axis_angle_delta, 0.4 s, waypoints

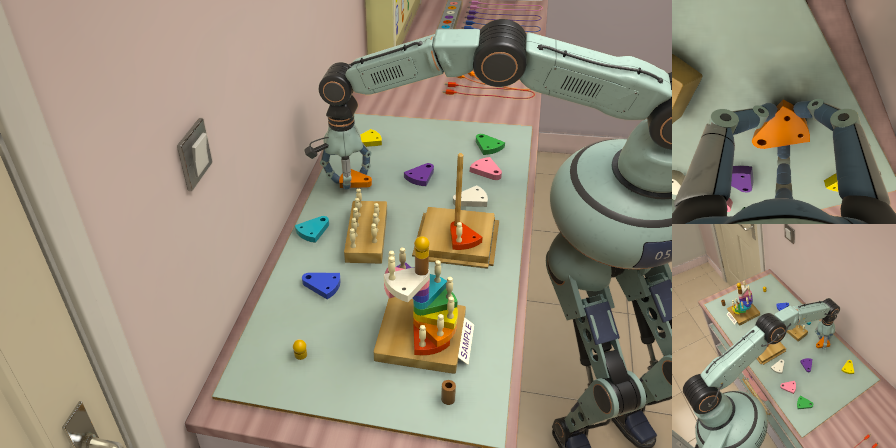R -401 -588 30, 0 0 -100, -97 24 0, 44, tips 0 -18 145, 18 11 145, -44 25 146. Base. Camera 905 -1017 978, -75 23 -62, 34 94 -7

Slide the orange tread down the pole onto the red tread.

position: 3.7 2.2 9.0; rotation: 0.01 0.01 1.00 23.8; gripper: 2.9; thumb: 0.0 2.2 -1.3; index: -2.8 -1.6 -1.9; middle: 3.5 -2.0 -1.2
base: 0.0 0.0 0.0
